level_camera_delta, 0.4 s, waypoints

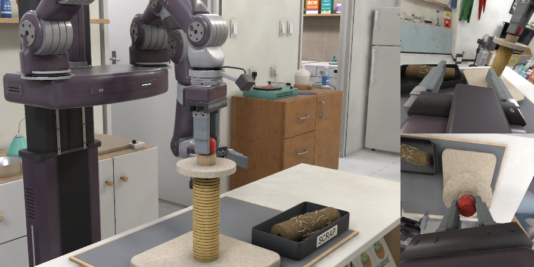R 14 236 1015, 1 100 0, -42 0 -91, 36. L 66 333 1225, 49 1 -87, -87 -1 -49, 90. Base. Camera 508, 0 20 98, 100 0 0

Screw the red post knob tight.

R500500500500500500515 L500500500 B500500500
